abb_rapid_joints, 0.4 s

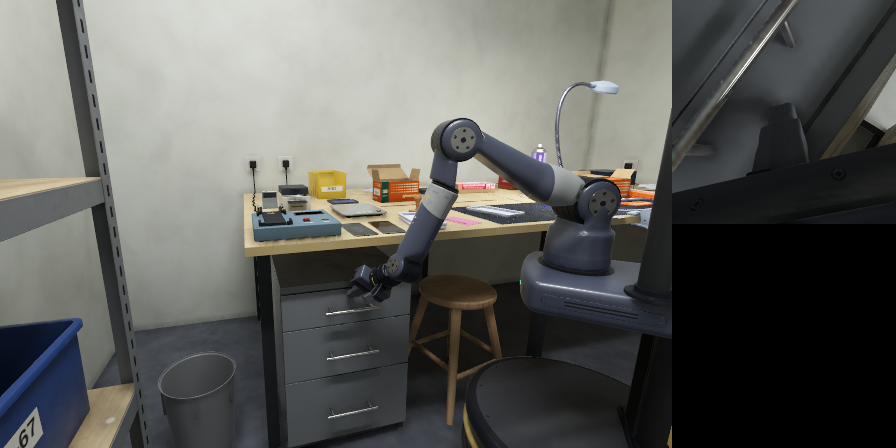R joints -32 71 84 -114 41 -157, 617 187 73, 79 -22 -58, 60 49 64, 0. Torso joints 307. Camera 177 1036 505, 49 -84 -22, -87 -50 -1
MoveAbsJ [-31.6,70.9,84.4,-114.1,40.9,-156.7], vmax, fine, tool0;
g_MoveTo 0.0;
Set_torso [307.3];

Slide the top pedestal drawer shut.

MoveAbsJ [-34.9,68.9,86.5,-111.0,42.3,-156.8], vmax, fine, tool0;
g_MoveTo 38.1;
